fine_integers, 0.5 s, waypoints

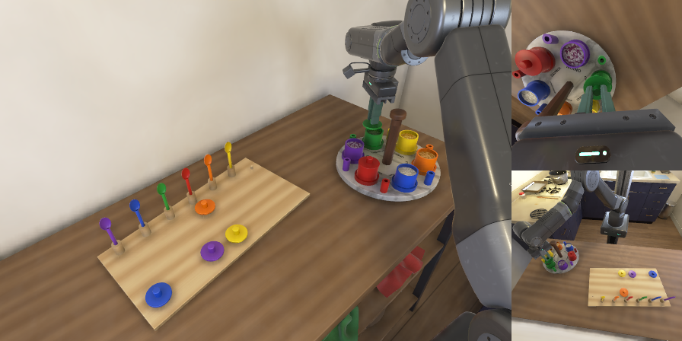R 640 -375 121, -1 0 -100, 90 -44 -1, 14. Base. Camera 99 313 631, 68 -36 -64, -52 -85 -7
63962,-37457,12090,-26618,-16579,68,1421,0,0,0

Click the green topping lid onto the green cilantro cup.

64156,-39373,10189,-26590,-16738,92,0,-12,6,0
